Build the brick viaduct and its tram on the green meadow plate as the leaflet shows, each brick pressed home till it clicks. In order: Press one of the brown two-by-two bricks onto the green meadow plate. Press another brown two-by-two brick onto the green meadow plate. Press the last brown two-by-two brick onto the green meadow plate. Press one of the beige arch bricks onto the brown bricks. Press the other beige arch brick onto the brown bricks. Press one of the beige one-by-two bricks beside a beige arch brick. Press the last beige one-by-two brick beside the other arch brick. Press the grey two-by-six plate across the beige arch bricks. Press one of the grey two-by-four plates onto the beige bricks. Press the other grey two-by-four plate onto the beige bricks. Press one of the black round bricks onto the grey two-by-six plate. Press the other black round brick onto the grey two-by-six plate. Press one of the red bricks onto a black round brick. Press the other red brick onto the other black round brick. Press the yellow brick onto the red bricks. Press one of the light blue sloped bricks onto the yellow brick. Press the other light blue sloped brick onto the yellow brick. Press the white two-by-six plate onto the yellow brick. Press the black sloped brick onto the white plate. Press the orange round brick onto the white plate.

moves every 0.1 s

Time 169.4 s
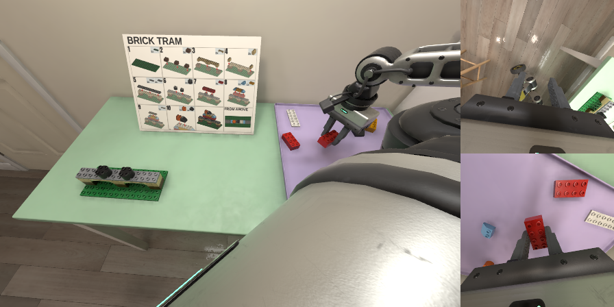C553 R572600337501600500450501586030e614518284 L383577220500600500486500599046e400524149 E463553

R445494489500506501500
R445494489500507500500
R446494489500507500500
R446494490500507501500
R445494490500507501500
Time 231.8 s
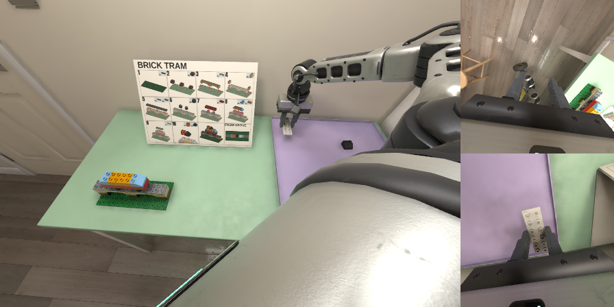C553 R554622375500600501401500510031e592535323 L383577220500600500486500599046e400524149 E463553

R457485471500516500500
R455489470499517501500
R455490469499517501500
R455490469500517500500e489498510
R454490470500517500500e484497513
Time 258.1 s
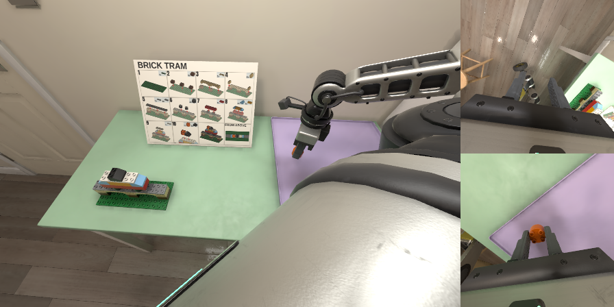C553 R549608332500600500545500589030e609523300 L383577220500600500486500599046e400524149 E463553

R447493508500495500500
R447493506500495501500
R447493504500496501500
R447492502500496500500
R446493501501496500500
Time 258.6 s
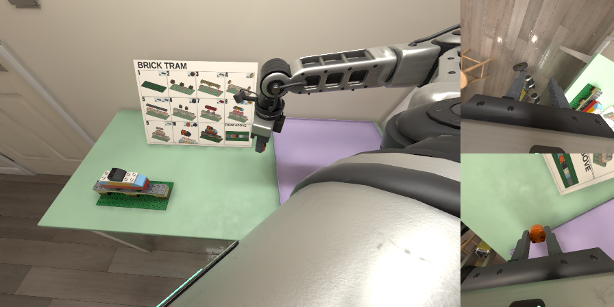C553 R520604335500600500537500593030e593536322 L383577220500600500486500599046e400524149 E463553

R446493499501496500500e453515533
R447493496500496500500
R447493494500495500500
R447494492500495501500
R447494491500496501500
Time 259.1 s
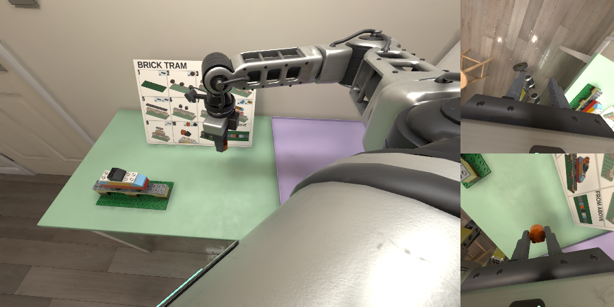C553 R491601332500600500529500596030e566543337 L383577220500600500486500599046e400524149 E463553

R448494489500496500500
R448494488500496500500
R448495486500496501500
R449495485501495501500
R449494485501495501500
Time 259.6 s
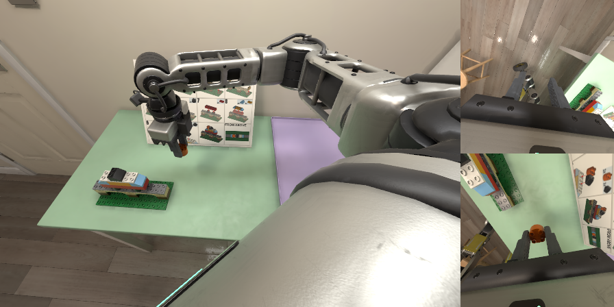C553 R463598325500600500521500598030e536545340 L383577220500600500486500599046e400524149 E463553

R448494485500496500500
R448495485500496500500
R449495485500496501500
R449495485500496501500
R449494485500495501500
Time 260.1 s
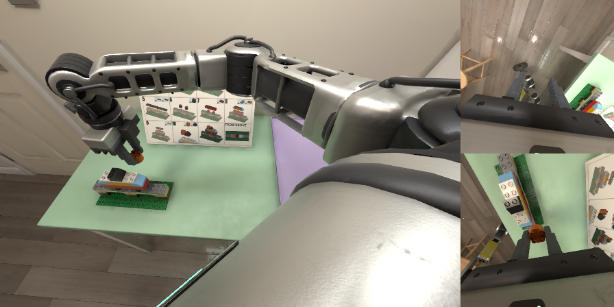C553 R434595317501600500514500599030e508543332 L383577220500600500486500599046e400524149 E463553

R450495486501495501500
R452497487501496501500
R462502489500497501500
R475508493500498501500
R487511498
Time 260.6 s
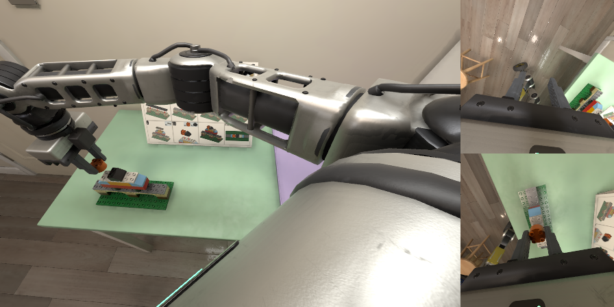C553 R415596311500600500508500600030e487541316 L383577220500600500486500599046e400524149 E463553

R495509500
hold
R500501500
hold
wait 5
R500503500
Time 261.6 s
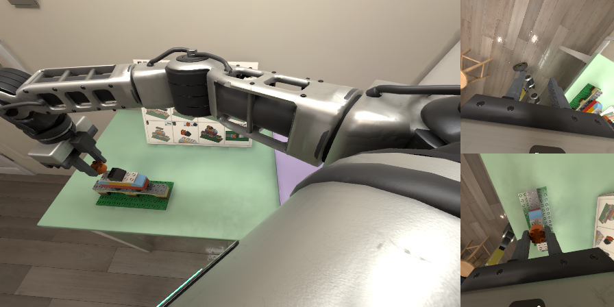C553 R414597311500600500508500600030e486541315 L383577220500600500486500599046e400524149 E463553

R500507500500499500500
R500511500
R500513500
R500512500
R501509500
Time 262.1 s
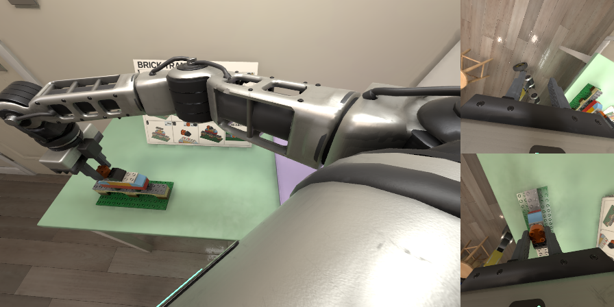C553 R414603311500600500507500600030e486544314 L383577220500600500486500599046e400524149 E463553

R501506500
R500504500
R500505500
R500507500
R500509500
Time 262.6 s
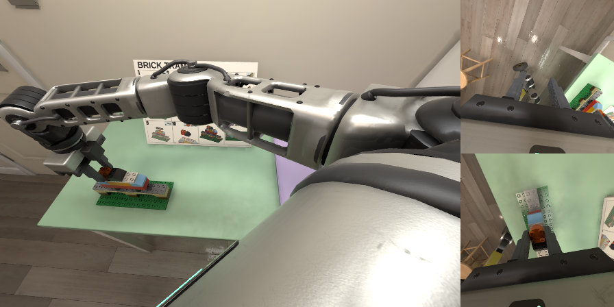C553 R414605311499600500507500600030e486545314 L383577220500600500486500599046e399524149 E463553

R500510500
R500509500
hold
R500505500
R500502500
